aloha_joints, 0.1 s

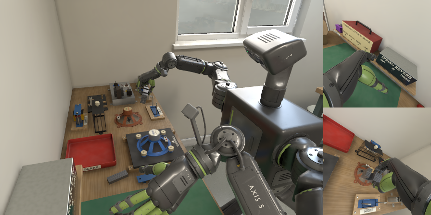R joints 93 117 -75 121 76 -68 25, 316 -547 198, 8 -12 -99, 94 -33 12, 23, tips 14 29 124, 24 66 125, 5 67 125, -10 43 56, -22 42 51. L joints 81 49 -51 132 42 -102 133, 498 171 323, 66 -51 -56, -61 -79 1, 96, tips 15 12 123, 21 -106 124, 4 -106 125, -13 -107 122, -28 -104 102. Torso joints 322. Base. Camera 530 489 698, -25 -84 -49, -96 28 2
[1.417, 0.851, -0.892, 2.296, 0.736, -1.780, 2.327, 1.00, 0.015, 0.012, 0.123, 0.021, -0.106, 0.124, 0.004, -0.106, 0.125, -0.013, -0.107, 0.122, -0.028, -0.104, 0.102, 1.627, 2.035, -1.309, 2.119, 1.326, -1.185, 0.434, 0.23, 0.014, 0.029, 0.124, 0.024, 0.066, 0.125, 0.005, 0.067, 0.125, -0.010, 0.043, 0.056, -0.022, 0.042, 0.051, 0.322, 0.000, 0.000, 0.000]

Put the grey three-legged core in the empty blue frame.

[1.414, 0.853, -0.893, 2.298, 0.734, -1.779, 2.328, 1.00, 0.015, 0.012, 0.123, 0.021, -0.106, 0.124, 0.004, -0.106, 0.125, -0.013, -0.107, 0.122, -0.028, -0.104, 0.102, 1.627, 2.059, -1.285, 1.892, 1.564, -1.274, 0.019, 0.08, 0.017, 0.061, 0.109, 0.022, 0.049, 0.119, 0.005, 0.048, 0.116, -0.010, 0.043, 0.055, -0.021, 0.041, 0.052, 0.323, 0.000, 0.000, 0.000]
